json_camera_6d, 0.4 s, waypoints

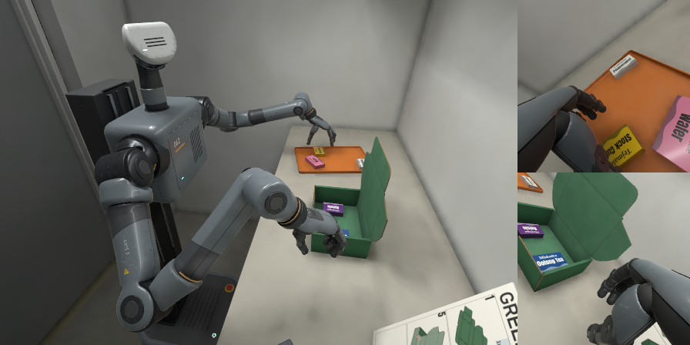R 135 172 620, 11 83 54, 97 -21 13, 40, tips 17 19 124, 26 75 124, 6 75 124, -15 75 121. L 299 -146 1284, 2 85 53, -100 -4 9, 95, tips 17 9 123, 29 -102 124, 6 -103 124, -18 -103 121. Base. Camera 1483, -3 -85 -53
{"right": {"position": [0.135, 0.172, 0.620], "rotation": [-0.218, -0.513, 0.830, 0.970, -0.208, 0.126], "gripper": 0.040, "thumb": [0.017, 0.019, 0.124], "index": [0.026, 0.075, 0.124], "middle": [0.006, 0.075, 0.124], "ring": [-0.015, 0.075, 0.121]}, "left": {"position": [0.299, -0.146, 1.284], "rotation": [-0.098, 0.528, -0.843, -0.995, -0.036, 0.093], "gripper": 0.095, "thumb": [0.017, 0.009, 0.123], "index": [0.029, -0.102, 0.124], "middle": [0.006, -0.103, 0.124], "ring": [-0.018, -0.103, 0.121]}, "base": [0.000, 0.000, 0.000]}

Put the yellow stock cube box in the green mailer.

{"right": {"position": [0.135, 0.173, 0.620], "rotation": [-0.218, -0.513, 0.830, 0.970, -0.208, 0.126], "gripper": 0.040, "thumb": [0.017, 0.018, 0.124], "index": [0.026, 0.075, 0.124], "middle": [0.006, 0.075, 0.124], "ring": [-0.015, 0.075, 0.121]}, "left": {"position": [0.298, -0.132, 1.294], "rotation": [-0.058, 0.532, -0.845, -0.998, -0.014, 0.059], "gripper": 0.073, "thumb": [0.017, -0.005, 0.124], "index": [0.028, -0.090, 0.125], "middle": [0.006, -0.091, 0.124], "ring": [-0.017, -0.092, 0.121]}, "base": [0.000, 0.000, 0.000]}
